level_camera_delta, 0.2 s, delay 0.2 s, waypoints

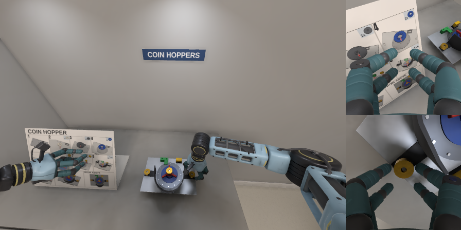R 108 600 292, 0 100 0, -73 0 69, 36, tips 19 -26 131, 19 26 131, -19 26 131, -19 -26 131. L -370 436 265, 46 57 68, 83 0 -56, 18, tips 18 17 130, 19 -17 131, -19 -17 131, -19 17 131. Base. Camera 665, 0 63 78, 100 0 0

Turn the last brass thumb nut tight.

R500500501500496500471t500517495i500474491m500474491r500525491 L499500500500501500501t500500500i500499500m500500500r500500500 B500500500
